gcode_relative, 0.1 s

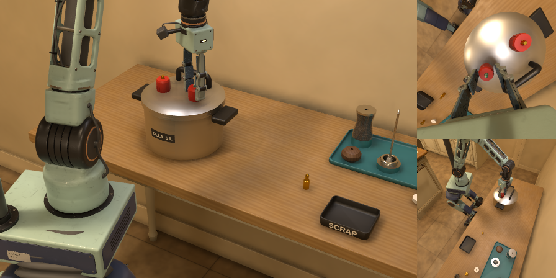R 459 -155 193, 0 1 -100, 73 69 0, 48. Camera -884 -498 919, 82 19 -54, 22 -98 -1

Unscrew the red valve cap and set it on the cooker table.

G91 G1 X0.0 Y0.0 Z0.0 A0.0 B0.0 C-12.0 S48.3
